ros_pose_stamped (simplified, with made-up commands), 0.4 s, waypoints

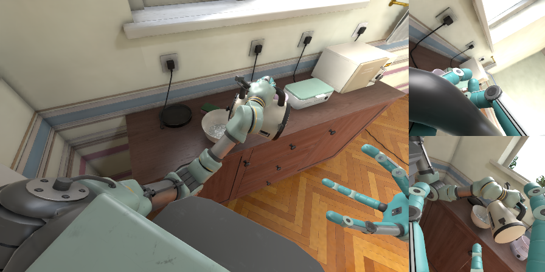R 360 -152 299, 17 98 0, 98 -17 1, 142, tips 0 -82 147, 71 41 147, -71 41 147. L 699 80 304, 100 -2 6, -6 1 100, 23, tips 0 -32 101, 12 -10 148, -6 -10 148. Camera 96 34 622, 58 30 -75, 46 -89 0
right_pose: {position: {x: 0.3598, y: -0.1520, z: 0.2986}, orientation: {x: -0.539, y: -0.459, z: -0.545, w: 0.450}}
right_gripper: {position: 0.1421}
right_thumb: {thumb_x: 0.0000, thumb_y: -0.0818, thumb_z: 0.1467}
right_index: {index_x: 0.0707, index_y: 0.0408, index_z: 0.1467}
right_middle: {middle_x: -0.0707, middle_y: 0.0408, middle_z: 0.1467}
left_pose: {position: {x: 0.6993, y: 0.0800, z: 0.3044}, orientation: {x: 0.487, y: 0.482, z: 0.508, w: 0.522}}
left_gripper: {position: 0.0234}
left_thumb: {thumb_x: 0.0000, thumb_y: -0.0317, thumb_z: 0.1005}
left_index: {index_x: 0.0123, index_y: -0.0098, index_z: 0.1484}
left_middle: {middle_x: -0.0060, middle_y: -0.0100, middle_z: 0.1476}

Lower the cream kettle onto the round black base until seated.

right_pose: {position: {x: 0.3594, y: -0.1521, z: 0.2988}, orientation: {x: -0.539, y: -0.459, z: -0.545, w: 0.450}}
right_index: {index_x: 0.0707, index_y: 0.0408, index_z: 0.1468}
left_pose: {position: {x: 0.6992, y: 0.0798, z: 0.3055}, orientation: {x: 0.489, y: 0.486, z: 0.504, w: 0.520}}
left_gripper: {position: 0.0204}
left_thumb: {thumb_x: 0.0000, thumb_y: -0.0316, thumb_z: 0.1006}
left_index: {index_x: 0.0112, index_y: -0.0064, index_z: 0.1475}
left_middle: {middle_x: -0.0116, middle_y: 0.0024, middle_z: 0.1451}
